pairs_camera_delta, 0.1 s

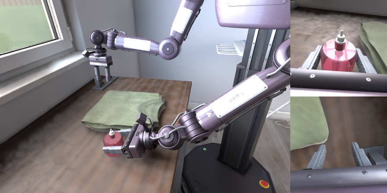R -223 -96 897, 3 91 40, -90 -15 41, 54. L -113 154 576, -91 15 38, 26 -49 83, 67. Base. Camera 449, -7 -87 -49

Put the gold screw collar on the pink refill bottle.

R: position x=-16 y=-23 z=+48 rotation rx=+1.9 ry=-1.6 rz=-1.6 | L: position x=+0 y=+0 z=+0 rotation rx=-0.1 ry=+0.0 rz=+0.0 grip=-10 | base forward=+0 left=+0 turn_left=+0.0
